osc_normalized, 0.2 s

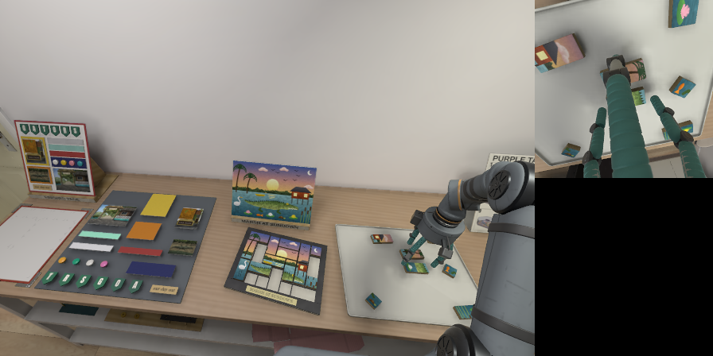R 496 -273 38, -1 0 -100, 53 -85 0, 94. Base. Camera 23 178 777, 73 8 -67, 11 -99 0

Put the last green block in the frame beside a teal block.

[0.000, 0.000, -0.002, 0.004, 0.002, -0.010, -0.46, 0.000, 0.000, 0.000]
